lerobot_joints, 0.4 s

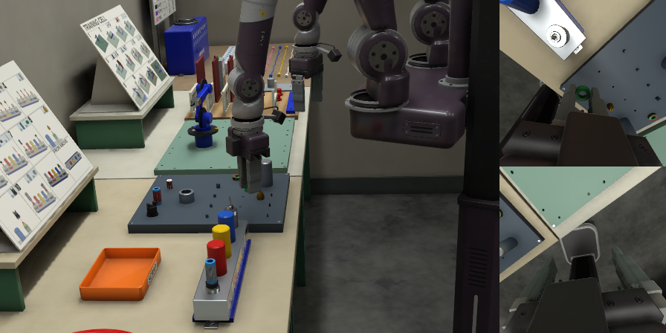R joints -20 9 35 110 0 27 20, 352 -80 155, 0 0 -100, 0 -100 0, 94. L joints 35 8 51 109 10 12 15, 289 339 88, 4 -2 -100, 87 -49 4, 25. Torso joints 806. Base. Camera -443 1526 648, 49 -80 -35, -86 -50 -6
{"right_j1.pos": -20.3, "right_j2.pos": 8.8, "right_j3.pos": 34.7, "right_j4.pos": 110.0, "right_j5.pos": 0.0, "right_j6.pos": 26.5, "right_j7.pos": 20.3, "right_grip.pos": 100, "left_j1.pos": 34.9, "left_j2.pos": 7.8, "left_j3.pos": 50.7, "left_j4.pos": 108.7, "left_j5.pos": 10.5, "left_j6.pos": 11.9, "left_j7.pos": 15.3, "left_grip.pos": 26, "t1.pos": 806.3, "forward.pos": 0.0, "left.pos": 0.0, "turn_left.pos": 0.0}

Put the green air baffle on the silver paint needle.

{"right_j1.pos": -20.4, "right_j2.pos": 8.8, "right_j3.pos": 34.7, "right_j4.pos": 110.1, "right_j5.pos": -0.1, "right_j6.pos": 26.5, "right_j7.pos": 20.4, "right_grip.pos": 100, "left_j1.pos": 51.5, "left_j2.pos": 7.3, "left_j3.pos": 49.4, "left_j4.pos": 97.7, "left_j5.pos": 18.8, "left_j6.pos": 27.9, "left_j7.pos": -22.2, "left_grip.pos": 0, "t1.pos": 806.3, "forward.pos": 0.1, "left.pos": 0.0, "turn_left.pos": 0.0}
